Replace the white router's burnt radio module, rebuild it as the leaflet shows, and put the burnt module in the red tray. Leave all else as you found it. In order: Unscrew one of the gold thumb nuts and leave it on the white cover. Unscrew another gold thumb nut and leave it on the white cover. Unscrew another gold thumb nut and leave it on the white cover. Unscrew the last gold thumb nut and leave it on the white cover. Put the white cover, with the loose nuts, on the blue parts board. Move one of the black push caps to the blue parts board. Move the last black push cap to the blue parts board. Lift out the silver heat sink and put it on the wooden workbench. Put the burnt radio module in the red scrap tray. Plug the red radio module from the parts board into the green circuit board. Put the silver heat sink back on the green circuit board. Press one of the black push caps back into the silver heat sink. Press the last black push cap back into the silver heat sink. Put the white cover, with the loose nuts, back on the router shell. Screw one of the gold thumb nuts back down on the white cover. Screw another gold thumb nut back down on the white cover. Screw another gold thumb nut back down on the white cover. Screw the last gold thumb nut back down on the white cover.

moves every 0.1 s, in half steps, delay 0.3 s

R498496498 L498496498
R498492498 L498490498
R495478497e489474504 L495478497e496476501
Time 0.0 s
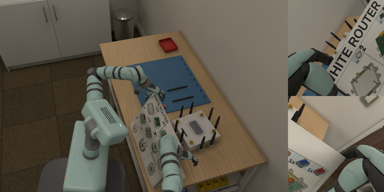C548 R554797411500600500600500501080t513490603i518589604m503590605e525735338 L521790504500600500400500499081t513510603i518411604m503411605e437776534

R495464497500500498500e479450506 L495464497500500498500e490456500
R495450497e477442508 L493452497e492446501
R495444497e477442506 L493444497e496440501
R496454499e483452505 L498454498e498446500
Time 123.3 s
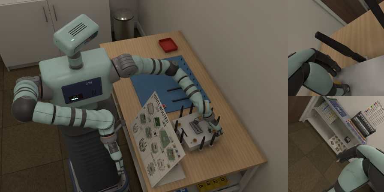C548 R479764393500600500538500407080t513490603i518589604m503590605e399695407 L608835481507599510417500555028t514481605i518440605m503440605e544770549

L511498537
L507498535
L508496513i499506500
L514494485i500506500
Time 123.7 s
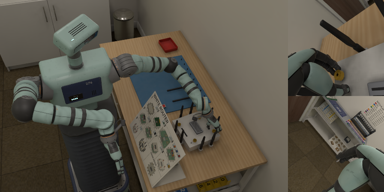C548 R479764393500600500538500407080t513490603i518589604m503590605e399695407 L609835487507599510417500555032t513481605i518436606m503439605e543768553

L519496470i500501500
L518498466
L504496467
L486494470
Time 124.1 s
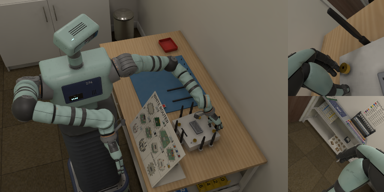C548 R479764394500600500538500407080t513490603i518589604m503590605e399695407 L612835488506599510417500555028t513481605i518441606m503440605e545768549

L481494475
L485494483t504493499
L477496498t503493499
L470496514t501497500
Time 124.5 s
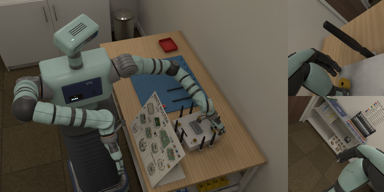C548 R479764393500600500538500407080t513490603i518589604m503590605e399695407 L612835481507599510417500555034t511486605i518440605m503440605e546771546

L476496523t500500501
L488496525t499501500
L501496528
L512498532
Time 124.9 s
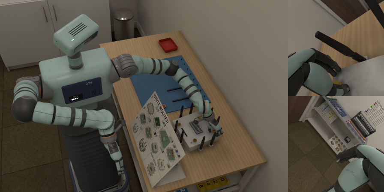C548 R479764393500600500538500407080t513490603i518589604m503590605e399695407 L608835481507599510417500555028t513480604i518440605m503440605e544770549

L511498537
L505496536
L508496513i499505499
L515496485i500506499
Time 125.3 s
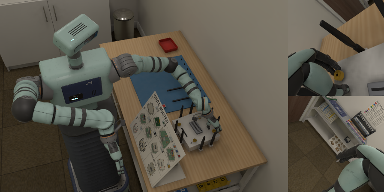C548 R479764393500600500538500407080t513490603i518589604m503590605e399695407 L609835487507599510417500555031t513481604i518436606m503439605e544768553

L519496470i500502500
L518496466i501500500
L502496467i500499500
L487496472
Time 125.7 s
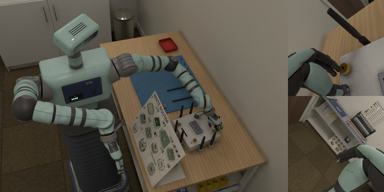C548 R479764394500600500538500407080t513490603i518589604m503590605e399695407 L612835488506599510417500555028t513481604i518441605m503440605e545768549

L481494475t504496500
L485494483t505494500
L489496508t504493500
L489496530t501497500
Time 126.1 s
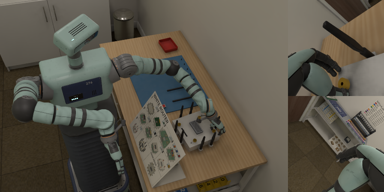C548 R479764393500600500538500407080t513490603i518589604m503590605e399695407 L612835482506599510417500555034t510487605i518440605m503440605e546770546

L493496526t499500500
Lt499501500
L496494503
hold
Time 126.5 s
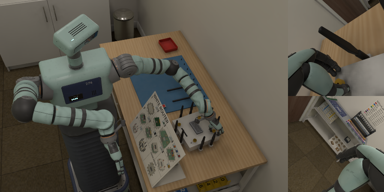C548 R479764393500600500538500407080t513490603i518589604m503590605e399695407 L610835484507599510417500555028t514480605i518440605m503440605e545769549

L500496500
L515496503500498500500
L525496503
L510496490
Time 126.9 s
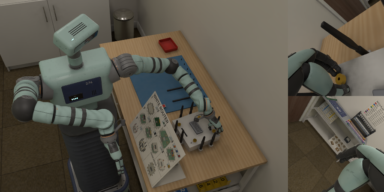C548 R479764393500600500538500407080t513490603i518589604m503590605e399695407 L610835484507599510417500555029t513481605i518440605m503440605e545769549

L490496478
L483496475
L484496481t503494499
L477496496t503493499
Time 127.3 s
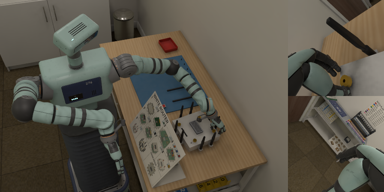C548 R479764393500600500538500407080t513490603i518589604m503590605e399695407 L613835483506599510416500554034t510486605i518440605m503440605e546770546

L470496512t501496499
L475496521t500500501
L486496525t499501500
L502496530
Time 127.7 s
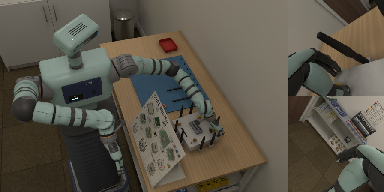C548 R479764393500600500538500407080t513490603i518589604m503590605e399695407 L609835480507599510416500554028t513481604i518440605m503440605e545770548

L513498534
L511496537t500501500
L504496534
L506498511i500505500
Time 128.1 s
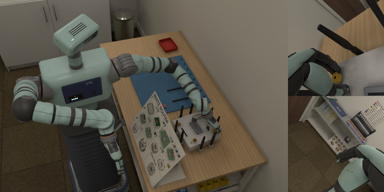C548 R479764393500600500538500407080t513490603i518589604m503590605e399695407 L608835486507599510416500555031t513481604i518438605m503437606e544768552

L515496483i500504500
L519496470i500501500
L518496468
L502496469i500499500
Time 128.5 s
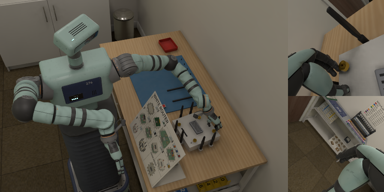C548 R479764394500600500538500407080t513490603i518589604m503590605e399695407 L611835490506599510416500554029t513482604i518440605m503440605e544767551

L486496470
L483494475t502496500
L485494486500502500500t502494500
L488496510500516500500t501495500
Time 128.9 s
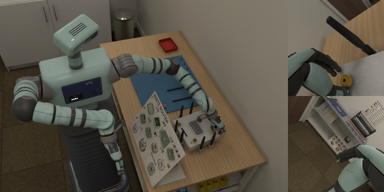C548 R479764393500600500538500407080t513490603i518589604m503590605e399695407 L613835483506599510416500554034t510486604i518440605m503440605e546770546

L489498530500530500500t500498500
L491496526500536500500
L494494511498536500500t500501500
L497496505498536500500
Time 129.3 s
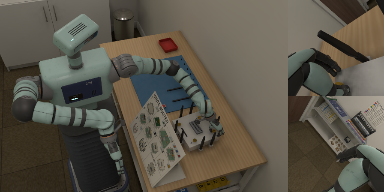C548 R479764393500600500538500407080t513490603i518589604m503590605e399695407 L611835482507599510421499561029t513481605i518440605m503440605e546767549

L496496503500536500500t500501500
L496496501500536500500
L498496502500534500500
L498496502500522500500
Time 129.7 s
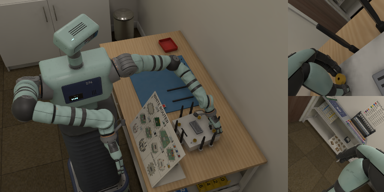C548 R479764393500600500538500407080t513490603i518589604m503590605e399695407 L610835484510599507443500582029t513482605i518440605m503440605e547763550

hold
hold
hold
Lt500497500i500503500m500503500
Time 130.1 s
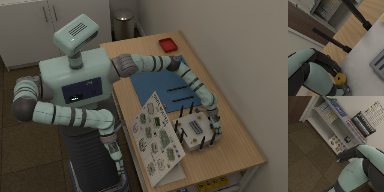C548 R479764393500600500538500407080t513490603i518589604m503590605e399695407 L610835484510599505458500591029t513482605i518440605m503440605e547764549

L496496501t500495500i500505500m500505500
Lt500495500i500505500
Lt500495500i500505500m500505500
Lt500496500i500505500m500505500
Lt500496500i500505500m500505500
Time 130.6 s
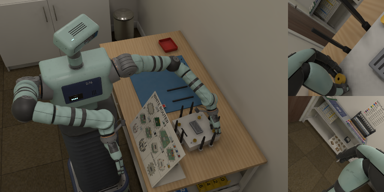C548 R479764393500600500538500407080t513490603i518589604m503590605e399695407 L610835484510599506458499591021t513478605i518444605m503444605e546764549

Lt499500500i500502500m500501500
Lt500495498i500503499m500501499
Lt501489496i500506497m500503498
Lt501486496i500508497m501504498
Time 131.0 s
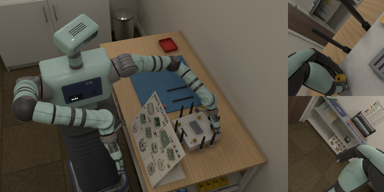C548 R479764393500600500538500407080t513490603i518589604m503590605e399695407 L610835484510599505458499591016t513476605i518447606m503448606e546764549

Lt501490497i499507498
L498492500t500493498i499505499m500503499
L498490500500498498500
L498492500500484498500m500503499
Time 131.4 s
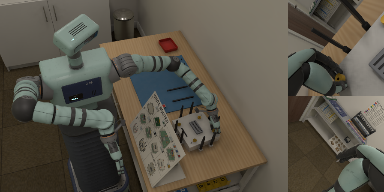C548 R479764393500600500538500407080t513490603i518589604m503590605e399695407 L610835484510599505458499591013t513473604i518448605m504447605e546764549

L498494500500470500500
L496494501500464500500
L496496501500464500500t501490497i500507497m500504498
L498496500500464500500t501489497
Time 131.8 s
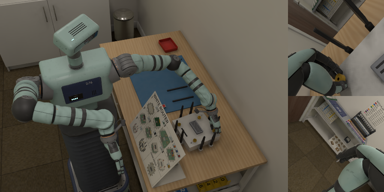C548 R479764393500600500538500407080t513490603i518589604m503590605e399695407 L610834484510599507444500583014t513474604i518448605m503447605e547761550

L498496500500464500500t501490498i500506498
L498496500500464500500t501492498i499504499m500503499
L498496500500462500500
L498496500500462500500
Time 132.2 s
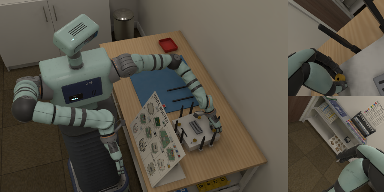C548 R479764393500600500538500407080t513490603i518589604m503590605e399695407 L610834484508599509426499568013t513474604i518449605m503448605e547762550

L498494500500464498500i500506498
L498494500500464498500
L498496500500464500500
L498496500500464500500
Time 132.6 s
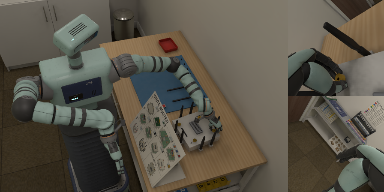C548 R479764393500600500538500407080t513490603i518589604m503590605e399695407 L610834484505599511410500544014t514474604i517448605m503447605e546767548

L498496500502464500500
L498496500502464500500
L498496500500466500500
L498496500500480500500
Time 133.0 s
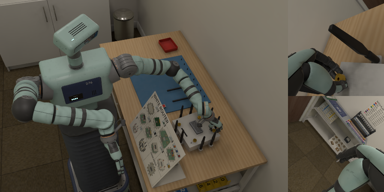C548 R479764393500600500538500407080t513490603i518589604m503590605e399695407 L610834484502599512402500518013t514474604i518448605m503447605e546771544

L496496501
hold
hold
L496488501
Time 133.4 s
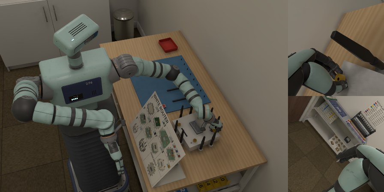C548 R479764393500600500538500407080t513490603i518589604m503590605e399695407 L610834484500599512400500502013t514474604i518448605m503447605e546774541

L496482499t499493498m501503499
L492484489
L486490480502500502500
L485500476
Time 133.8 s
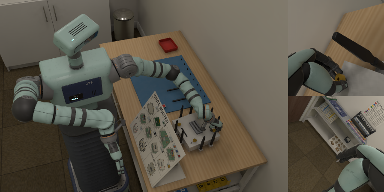C548 R479764393500600500538500407080t513490603i518589604m503590605e399695407 L610832484500599512400500502013t513474604i518448605m503447605e546773541

L486510478502500502500
L492514487
L495514497
L496508503
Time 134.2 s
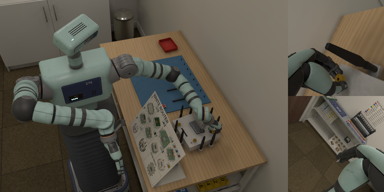C548 R479764393500600500538500407080t513490603i518589604m503590605e399695407 L608833479499599514400498502014t512474604i518449605m504447605e547775537

L496500503t501492498i500504499
hold
Lt502490497i499505498m500504498
Lt501492498i499505499m500503499
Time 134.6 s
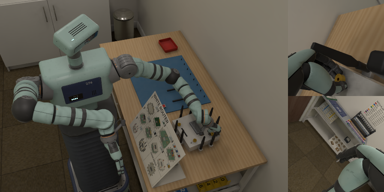C548 R479764393500600500538500407080t513490603i518589604m503590605e399695407 L607835479499599514400498502014t512474604i518449605m504447605e546777536

Lt500497500i500502500m500501500
Lt500501500i500499500m500499500
Lt500501500i501498500m500498500
Lt500502500i500497500m500497500
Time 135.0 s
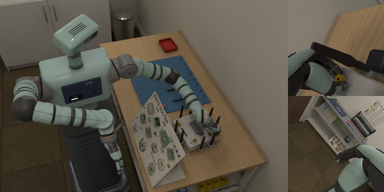C548 R479764393500600500538500407080t513490603i518589604m503590605e399695407 L607835478499599514400498502014t513475604i518449605m504447605e546777536

Li500496500m500497500
Lt500505500i500492501m500494500
Lt500506500i500488501m500494500
Lt500506500i500488501m500495500
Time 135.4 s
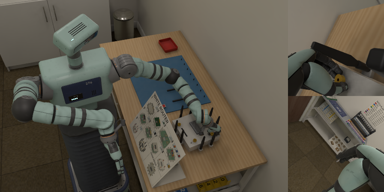C548 R479764393500600500538500407080t513490603i518589604m503590605e399695407 L607835479499599514400498502018t512477605i518448604m504444605e546777536

Li500489501
Li500492500
Li500494500
hold
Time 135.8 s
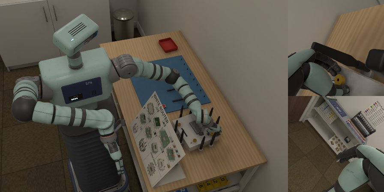C548 R479764393500600500538500407080t513490603i518589604m503590605e399695407 L607835478499599514400499502032t512483605i518438605m504438605e546777536

Li500497501
Li500498501
Li500499501
Li500500501
L498498502t501503500i500497500m500496500
L498486502t501509500i501490500m500491500
L496474503500498502500t500510500i501487499m500489500
L487462508498492500500t500508500i500494499e507480513
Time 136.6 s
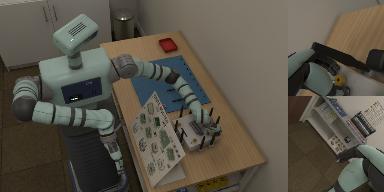C548 R479764393500600500538500407080t513490603i518589604m503590605e399695407 L607835478499599514400499502036t512484605i517435606m504437605e546777536

L472458515496486499500i500500499
L460468526494478499500i500503500m500499500
L451482532492472500500
L447488534491470498500
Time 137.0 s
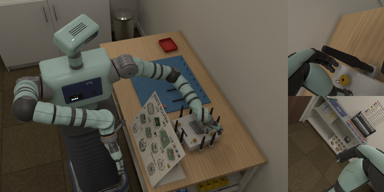C548 R479764393500600500538500407080t513490603i518589604m503590605e399695407 L606830480498599512400499498055t513493605i518425605m503427605e547773540

L445490535491468498500
L447492532493468497500
L453492529493472497500
L463494521496480499500
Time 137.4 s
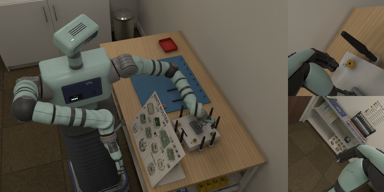C548 R479764393500600500538500407080t513490603i518589604m503590605e399695407 L595826486498600505402499478055t513494605i518427605m503427605e543774548

L476494515498488498500
L487496508500494500500
L494496503
L498496500500498500500
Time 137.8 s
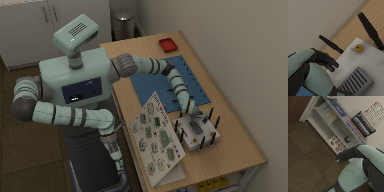C548 R479764393500600500538500407080t513490603i518589604m503590605e399695407 L587825491500600500408500461055t513494605i518427605m503427605e539776553

hold
hold
L496504501
L494516501
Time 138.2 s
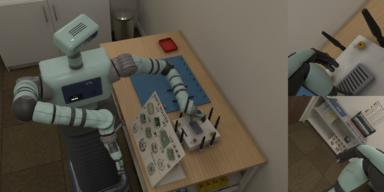C548 R479764393500600500538500407080t513490603i518589604m503590605e399695407 L586825492500600500409500459055t513494605i518427605m503427605e539776552

L496530499500502500500
L496536499
L496530501
L496520503
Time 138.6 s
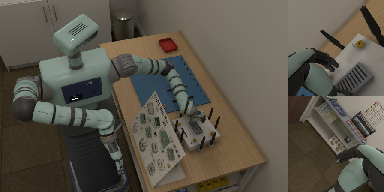C548 R479764393500600500538500407080t513490603i518589604m503590605e399695407 L586828492499600500409500459055t513494605i518427605m503427605e539778552

L496508503
hold
L498496500
hold
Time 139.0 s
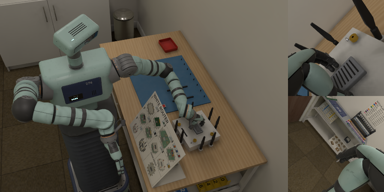C548 R479764393500600500538500407080t513490603i518589604m503590605e399695407 L586835491499600500409500460055t513494605i518427605m503427605e538780551

Lt500498500i500504500m500503500
Lt500496500i500506500m500505500
Lm500505500
Lt500496500i500505500m500505500
Lt500496500i500505500m500505500
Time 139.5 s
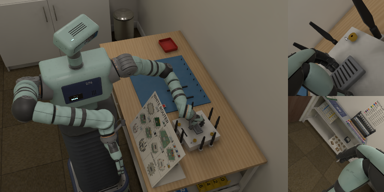C548 R479764393500600500538500407080t513490603i518589604m503590605e399695407 L586835491499600500409500460051t513493605i518430605m504429605e538780551

Lt500496500i499500500m500505500
Lt500496500i500499500m500505500
Lt500495500i500504500m500502500
Lt501482497i500513498m500506498
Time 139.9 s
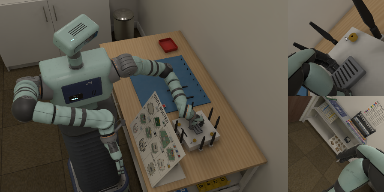C548 R479764393500600500538500407080t513490603i518589604m503590605e399695407 L586835491499600500409500460042t513489605i518433605m504435606e538780551

Lt502470492i499521496m500510497
Lt503467489i499521494m500512496
Lt503466488i499523493m500514496
hold
Lt503467489
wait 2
L496490501
L496480501
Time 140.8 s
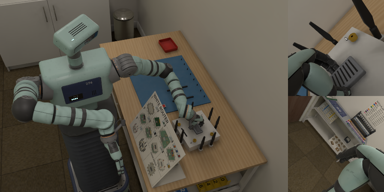C548 R479764393500600500538500407080t513490603i518589604m503590605e399695407 L586835491499600500408500460038t513486604i517436605m503436605e538780551

L498466500
L498456500
L496456501
L496460501
L498474502
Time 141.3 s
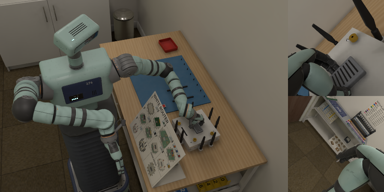C548 R479764393500600500538500407080t513490603i518589604m503590605e399695407 L586831491499600500409500460038t513487604i517436605m503436605e538778552

hold
L498494500
hold
L498492500
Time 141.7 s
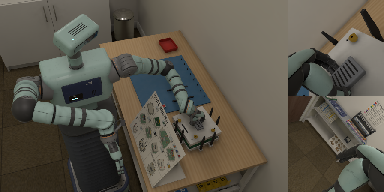C548 R479764393500600500538500407080t513490603i518589604m503590605e399695407 L586825491499600500409500460038t513487604i517436605m503436605e539776553

L498478500
L496460501
L496432503
L496410503
L495406507
